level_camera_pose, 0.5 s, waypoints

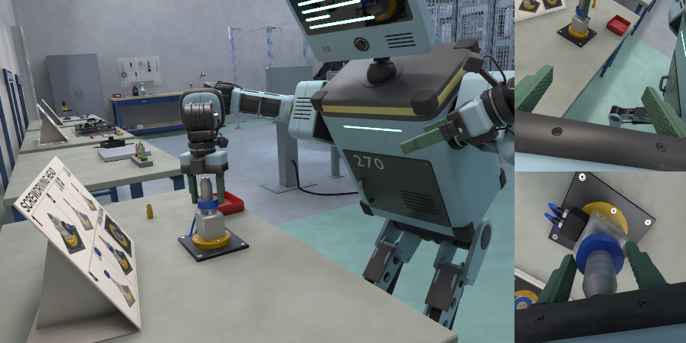R -148 307 982, 0 100 0, 95 0 -31, 62. L 287 136 721, -67 42 61, 64 -9 76, 110. Base. Camera 432, -2 24 97, 100 7 0
R463577496500600500595500469062 L572534430433542561564491576110 B500500500

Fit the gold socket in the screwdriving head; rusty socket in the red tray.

R463572496500600500595500469062
